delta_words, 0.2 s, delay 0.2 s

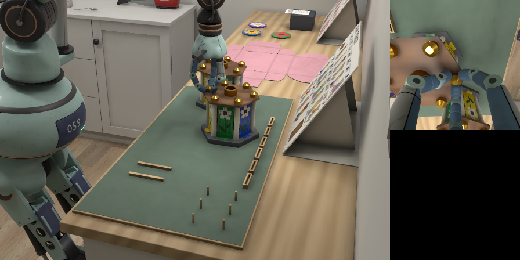R 39 490 1186, 0 100 0, -64 0 77, 15, tips 0 -15 146, 15 7 146, -13 9 146. Base. Camera 634, 0 46 89, 100 0 0

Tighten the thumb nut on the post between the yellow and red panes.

R down 1 near 1 cw 17 close 15t500516492i478492488m518486487 B500500500
